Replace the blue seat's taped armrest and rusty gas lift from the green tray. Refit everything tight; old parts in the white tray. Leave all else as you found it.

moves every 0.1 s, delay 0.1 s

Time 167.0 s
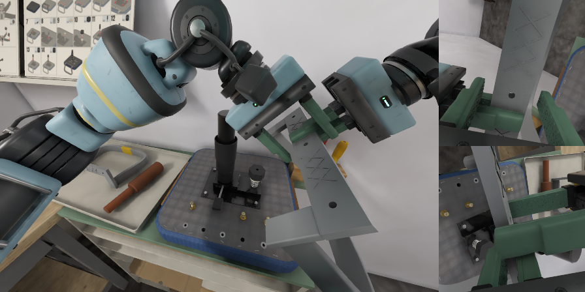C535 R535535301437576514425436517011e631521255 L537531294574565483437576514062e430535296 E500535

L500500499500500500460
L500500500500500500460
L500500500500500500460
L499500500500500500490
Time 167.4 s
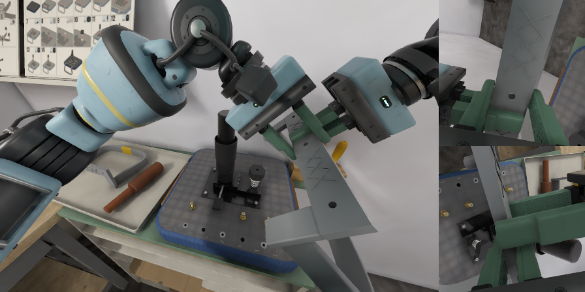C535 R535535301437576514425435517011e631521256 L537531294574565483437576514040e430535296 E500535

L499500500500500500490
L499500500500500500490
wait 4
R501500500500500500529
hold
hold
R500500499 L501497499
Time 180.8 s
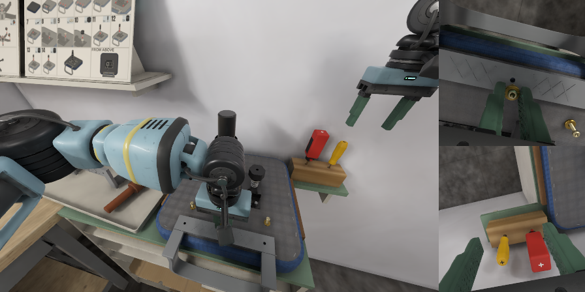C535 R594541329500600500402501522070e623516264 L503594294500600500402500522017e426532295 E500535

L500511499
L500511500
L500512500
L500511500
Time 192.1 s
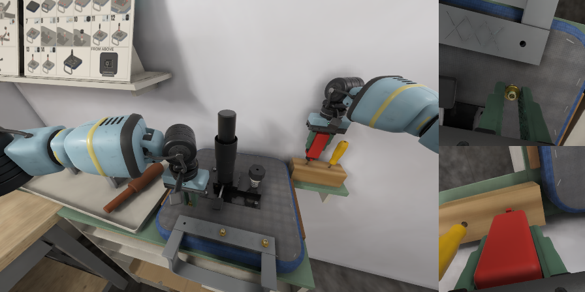C535 R593581360499600500403499523042e606532284 L479594310500600501403500522017e405534289 E500535

L492496465
L494500475
hold
hold
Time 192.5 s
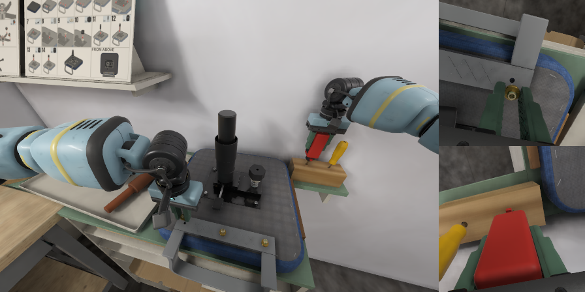C535 R593581361500600500403499523042e606532284 L476594300500600501402500522017e401533287 E500535

hold
hold
hold
L500504499
L500509498
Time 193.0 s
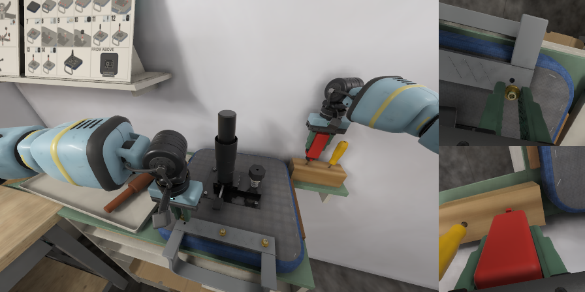C535 R593581361499600500403499523042e606532284 L476594300500600500402500522017e401534287 E500535

L500511499
L500512500
L501512500
L501510500
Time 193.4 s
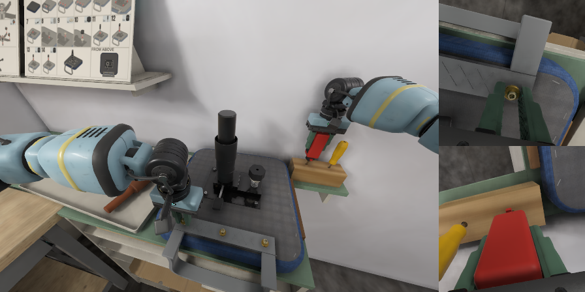C535 R593581361499600500403499523042e606532284 L476599300500600500402500522017e401536288 E500535

L500506500
hold
hold
hold
R501482500 L501500499499500500515
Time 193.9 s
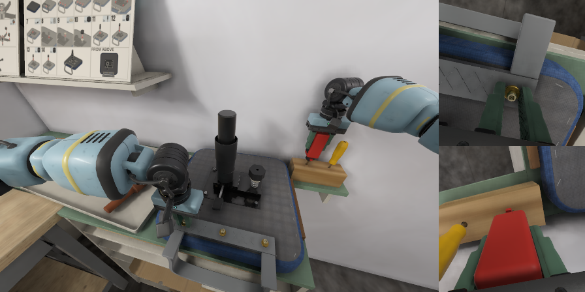C535 R593581360499600500403499523042e606532284 L476601300500600501402500522017e401537288 E500535

R501464500 L500497499499500500518
R499453500 L498482499497497497500
R497456498 L495468498493493494506e486488491
R489463489501499500500 L492472498487487490500e478495487
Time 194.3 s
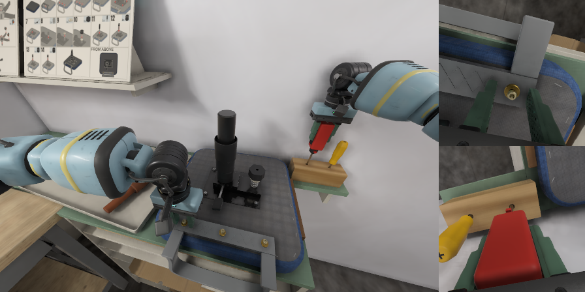C535 R593567360500600500403500524042e601525285 L476596300503600497402504519040e398535286 E500535

R480472478500498500500 L490483497482483487507
R474484467500497500500 L488490496479481485500
R469493461500497501500 L488490497479480485506
R467497458500496501500 L488490497479480485500
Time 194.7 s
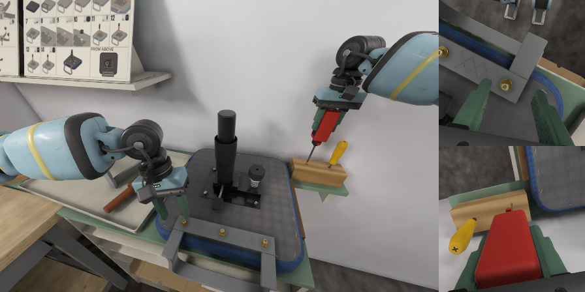C535 R584557350501600501402501521042e611520277 L471588298526593474404524490053e386540279 E500535

R467498458499496501500e517496485 L489489498480480485506
R466498459499496501500e513496487 L489489499480480485500
R466498459499497501500e509495490 L488488499479481484507
R466498458499497501500e507495491 L488488500479481484500
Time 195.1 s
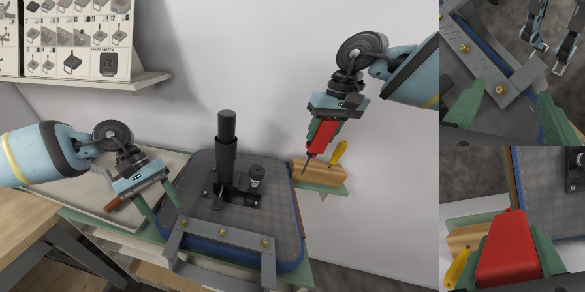C535 R570556332500600501401500515042e617519272 L466583298556573461419536454066e375547269 E500535

R467498458500496500500 L488488501480480485506
R466499458500496500500 L488488501480480485500
R465497460499496501500 L488486502480480485507
R462498463499497501500 L488487503480481485500e484506472
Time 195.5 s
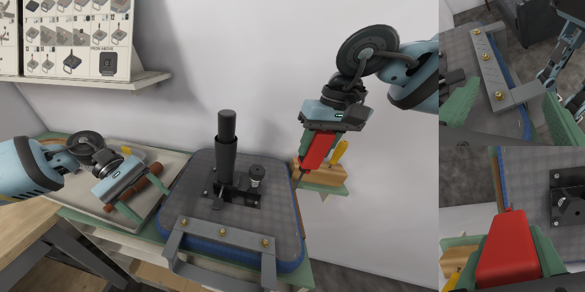C535 R556555315501600502400501510042e618516270 L461577298581545463446533423079e367552257 E500535

R459499467499497500500 L487487504479481484506e484504470
R454500473 L486487504479480484500
R451501480499498501500e470487516 L489488504480481485504
R449500487e464486517 L502488503483483487500
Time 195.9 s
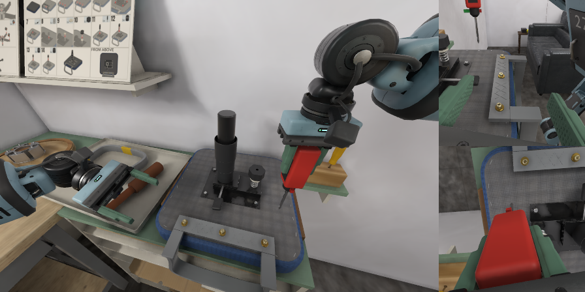C535 R538556302501600501400501506042e608511275 L455572300597515480478515404090e361554245 E500535

R449501493e458489519 L514491503486486489500
R449501497e455492519 L512496502492492494500
R448501499e453492516
R448501500e451493513 L500500500
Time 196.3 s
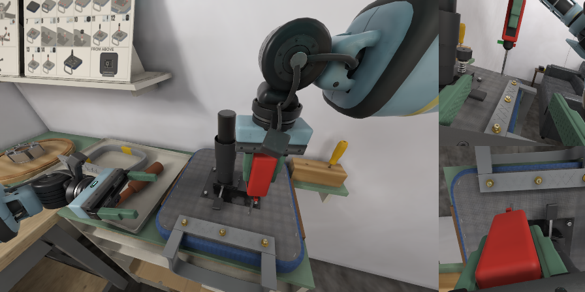C535 R516556299500600501400500505042e589507283 L459569301600501495495500400090e360555242 E500535

R447502500e451496511
R448501500e450499509
R449501500e450499505
R449501500e449500502
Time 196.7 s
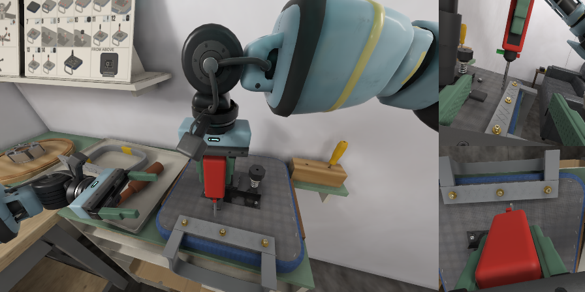C535 R494557299500600501400500505042e567506287 L459569301600501495495500400090e360555242 E500535

R452501500e452501499
R470500500
R490500500
R501498501
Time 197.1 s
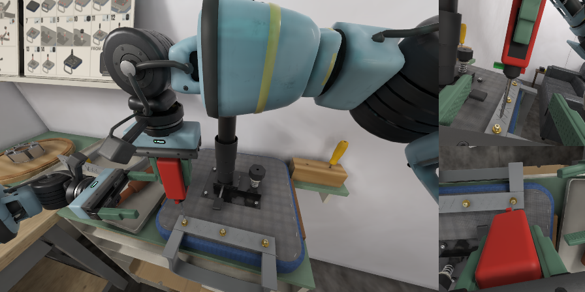C535 R478558299500600501400500505042e554506286 L459568301600500495495500400090e360555242 E500535

hold
hold
hold
L517501497500500499500
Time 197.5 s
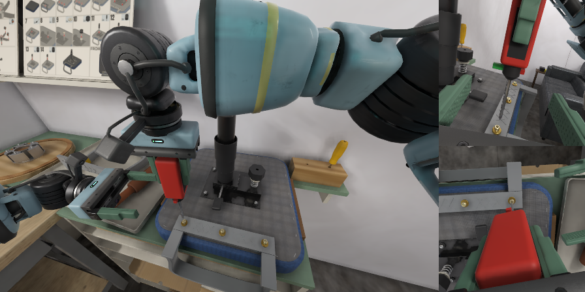C535 R478558299500600501400500505042e554506286 L459568301600501495495500400090e360555242 E500535

L535501494
L542501493
L538501494500500500500e511505521
L534500495
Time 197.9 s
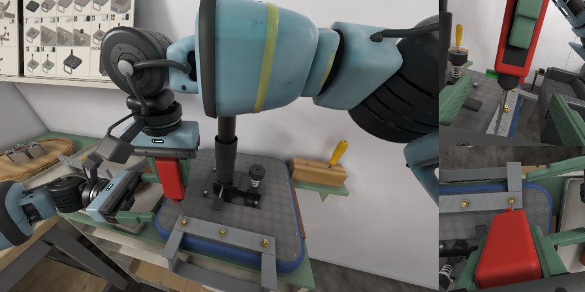C535 R478558299500600501400500505042e554506286 L473569299600500495495500400090e363558250 E500535

L528500495
L516500491
L505500488
L499500491500500500500
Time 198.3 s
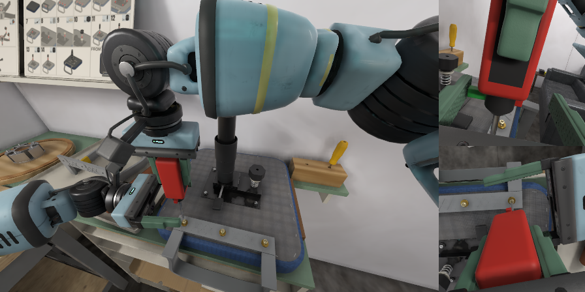C535 R478558299500600501400500505042e554507286 L482569296600500495495500400090e365560253 E500535

L498500497
L492500506
R500499500 L484500511
L473500510
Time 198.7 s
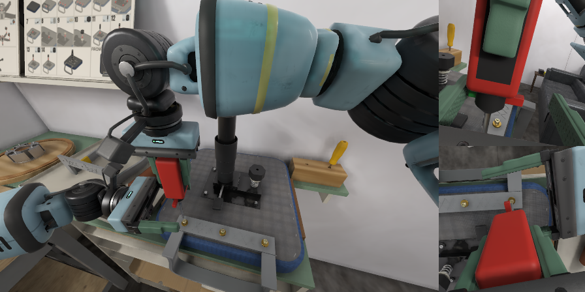C535 R478558299500600501400500505042e554507287 L480569296600500495495500400090e364559252 E500535

L463500507
L459500506
L462500505
L477501503e495493490
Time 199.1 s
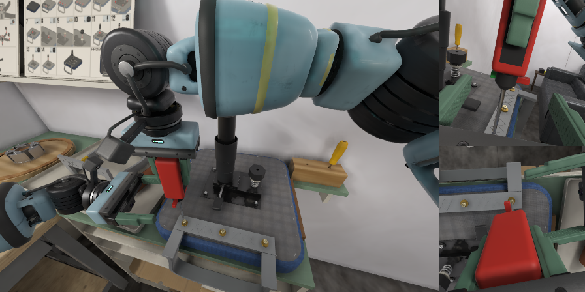C535 R478558299500600501400500505042e554507287 L464569299600500495495500400090e360557243 E500535

L492500501
hold
L501500500
hold
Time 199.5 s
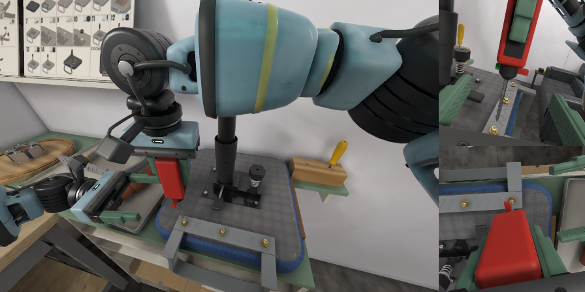C535 R478558299500600501400500505042e554506287 L460569300600500495495500400090e360555242 E500535

hold
R500505501
R500512502
R500515501
R500514500
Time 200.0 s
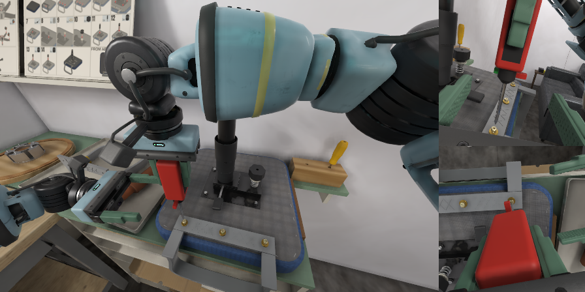C535 R477562300500600501400500505042e554509288 L460569300600500495495500400090e360555242 E500535

R500509500
hold
hold
hold
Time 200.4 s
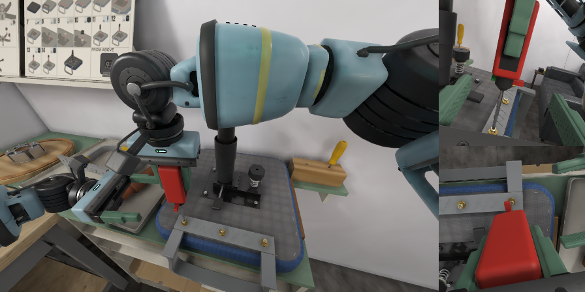C535 R477563300500600502400500506042e554509288 L460569300600500495495500400090e360555243 E500535

hold
hold
hold
hold
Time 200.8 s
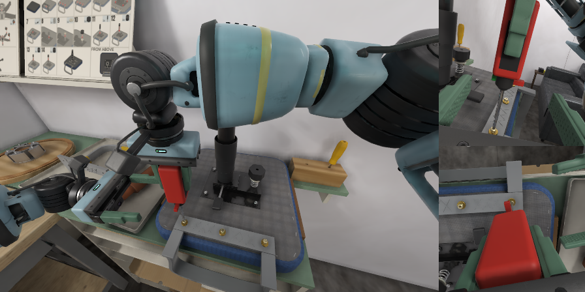C535 R477563300500600502400500505042e554509288 L460569300600500495495500400090e360555243 E500535

hold
hold
R499505500
hold
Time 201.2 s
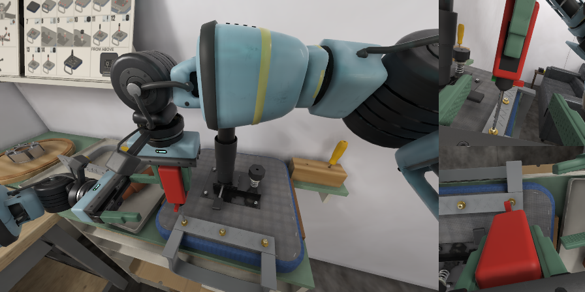C535 R477563300500600502400500506042e554509288 L460569300600500495495500400090e360555243 E500535

hold
hold
hold
hold
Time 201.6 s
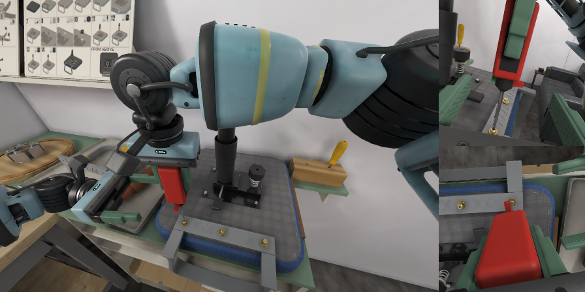C535 R477563300500600502400500506042e554509288 L460569300600500495495500400090e360555242 E500535

R500505500
R500506500
hold
hold
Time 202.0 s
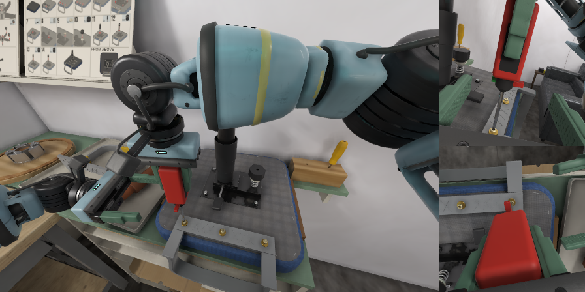C535 R477564300500600502400500506042e554509288 L460569300600500495495500400090e360555243 E500535

hold
hold
hold
R499506500
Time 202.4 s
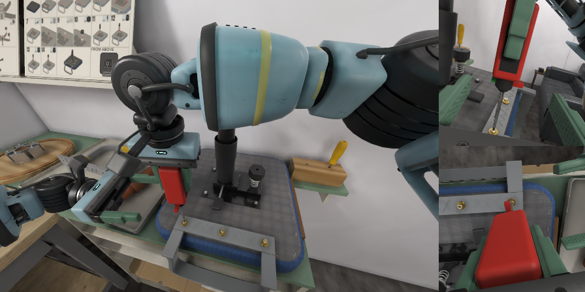C535 R478564300500600502400500506042e554509288 L460569300600500495495500400090e360555242 E500535

hold
R500506500
hold
hold
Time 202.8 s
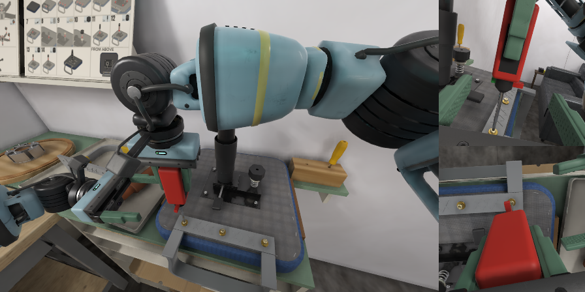C535 R478564300500600502400500506042e554509288 L460569300600500495495500400090e360555242 E500535

hold
hold
hold
hold
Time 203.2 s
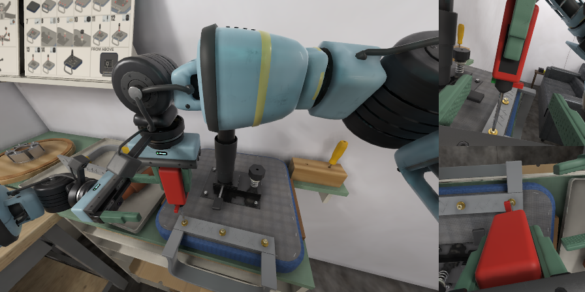C535 R478564300500600502400500506042e554509288 L460569300600500495495500400090e360555242 E500535

hold
R499506500
hold
hold
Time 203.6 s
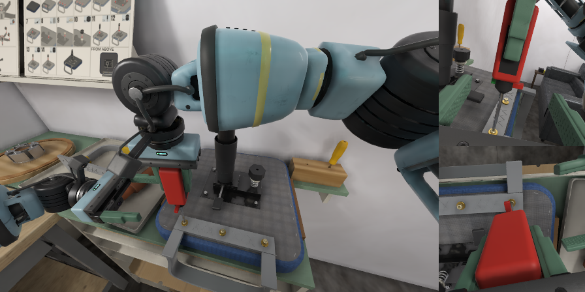C535 R477564300500600502400500505042e554510288 L460569300600500495495500400090e360555242 E500535

hold
R500505501
hold
hold
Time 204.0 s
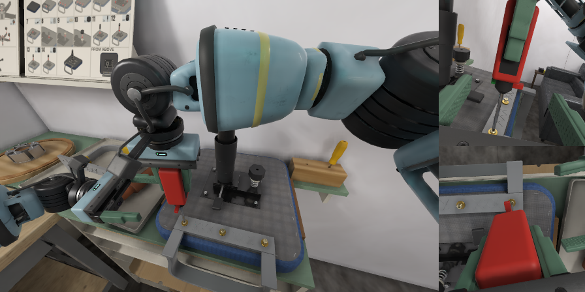C535 R477564300500600502400500503042e554510288 L460569300600500495495500400090e360555243 E500535

R500506501499502500500
hold
hold
R500503501499501500500
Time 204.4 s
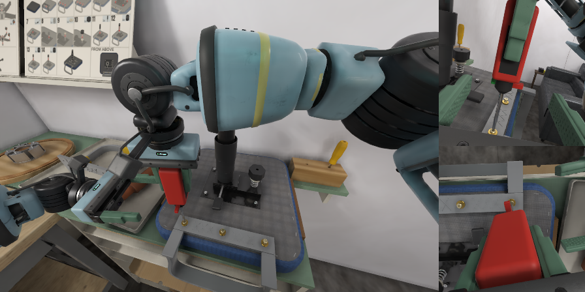C535 R477564300500600502400500503042e554510288 L460569300600500495495500400090e360555243 E500535

R500499501499499500500
R500497500500497500500
R501494499500496500500
R509488497500497500500
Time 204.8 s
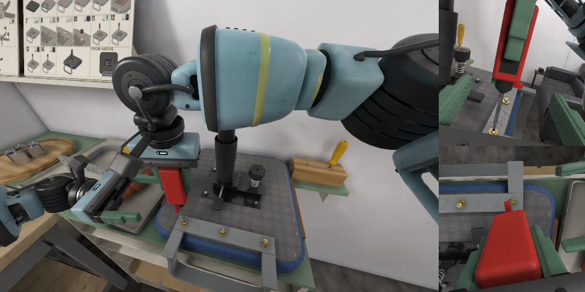C535 R478564299500600501400500500042e555510288 L461569300600500495495500400090e360555242 E500535

R519484496
R531488494500501500500e532491497
R540495491e541492496
R545499489500502500500
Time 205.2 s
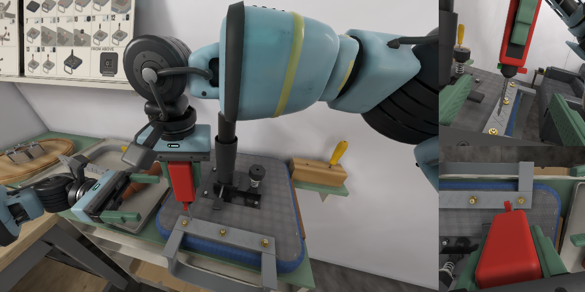C535 R487559298500600501400500499042e567506287 L460569300600500495495500400090e360555242 E500535

R546499489
R546499489
R545499490499502499500e544501489
R545499490e544501486
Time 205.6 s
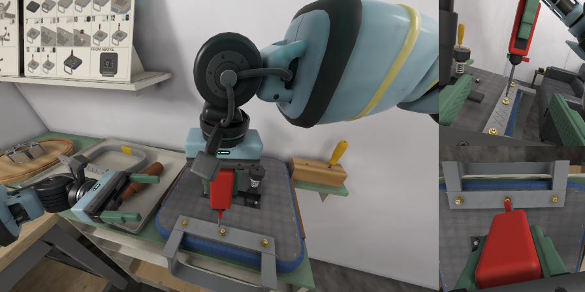C535 R507559293500600502400500501042e587507284 L460569300600500495495500400090e360555242 E500535

R546499489500502500500e544503483
R546499489500502500500e544506481
R543499490e541507480
R526498494
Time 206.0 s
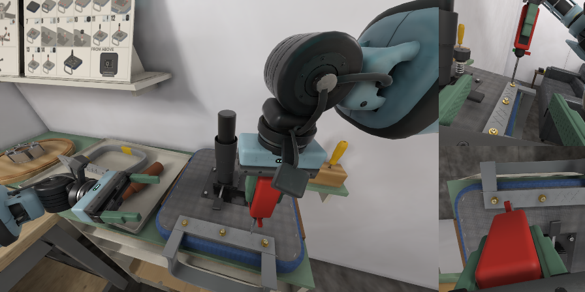C535 R527559288500600501400499504042e606509276 L460569300600500495495500400090e360555242 E500535

hold
hold
hold
hold
